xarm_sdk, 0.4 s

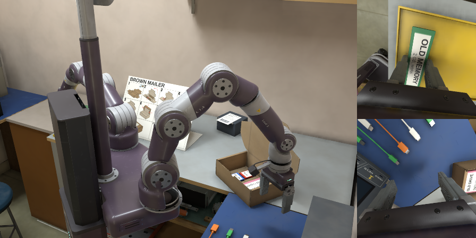R 405 -306 141, 1 0 -100, -3 100 0, 92. L -55 689 20, 0 0 -100, 81 59 0, 39. Camera -271 -989 874, 40 81 -44, 90 -44 -1
right.set_servo_cartesian([405.1, -306.4, 141.2, -180.0, 0.6, -178.4])
right.set_gripper_position(831)
left.set_servo_cartesian([-55.0, 688.8, 19.5, -180.0, 0.0, 126.1])
left.set_gripper_position(351)

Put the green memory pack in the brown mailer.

right.set_servo_cartesian([405.0, -306.6, 141.1, -180.0, 0.6, -178.4])
left.set_servo_cartesian([-54.7, 687.4, 19.4, -180.0, 0.2, 126.2])
left.set_gripper_position(0)
